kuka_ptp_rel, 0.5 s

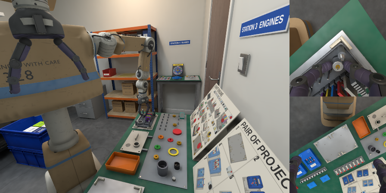R joints 134 -10 -91 85 -84 44 98, 284 10 1228, 0 0 -100, 0 100 0, 126, tips 0 -74 146, 0 74 147. L joints 41 96 -142 107 11 -12 -13, -37 546 812, 0 0 -100, 10 100 1, 18, tips 0 18 146, 0 -17 147. Torso joints 604. Base. Camera 674 -28 1287, -72 60 -34, 66 75 -7

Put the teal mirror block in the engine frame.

L: GRIP(42.6)
L: SET_thumb({thumb_x 0.0, thumb_y 11.6, thumb_z 0.1})
L: SET_index({index_x 0.0, index_y -11.5, index_z 0.2})
